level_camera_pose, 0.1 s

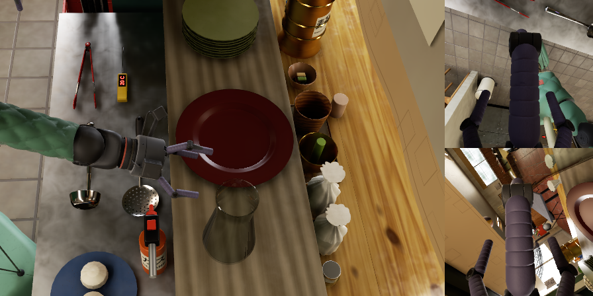R 30 975 577, 95 30 1, -30 95 -8, 102. L -415 976 1066, 0 100 0, 77 0 -64, 102. Camera 1235, 6 84 54, 100 -7 0
R508744394595530501470595492102 L396744517500600500577500436102

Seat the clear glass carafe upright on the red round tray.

R507743390597525495475597500102
